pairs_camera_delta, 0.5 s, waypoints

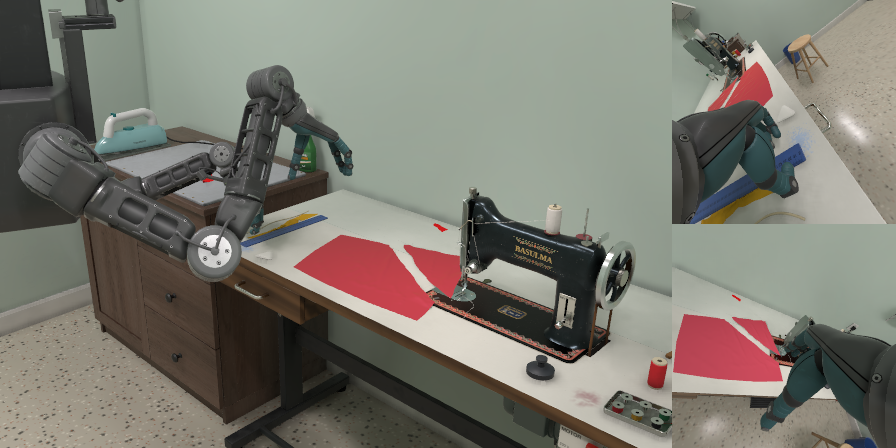R -38 -113 1540, 0 93 38, 93 -14 34, 96, tips 15 -12 123, 21 106 124, 4 106 125, -12 107 122. L -248 25 1984, -1 93 37, -70 -27 66, 27, tips 16 -18 108, 16 -75 107, 6 -43 73, -10 -41 65. Base. Camera 801, 0 -93 -38

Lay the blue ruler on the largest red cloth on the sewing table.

R: thumb thumb_x=+0 thumb_y=+0 thumb_z=+0 index index_x=+0 index_y=+0 index_z=+0 middle middle_x=+0 middle_y=+0 middle_z=+0 ring ring_x=+0 ring_y=+0 ring_z=+0 | L: position x=+0 y=+35 z=+15 rotation rx=-0.1 ry=+0.6 rz=-0.3 grip=+2 thumb thumb_x=+0 thumb_y=+1 thumb_z=-1 index index_x=+0 index_y=-2 index_z=+0 middle middle_x=+0 middle_y=+0 middle_z=+1 ring ring_x=+0 ring_y=+0 ring_z=+0 | base forward=+0 left=+0 turn_left=+0.0
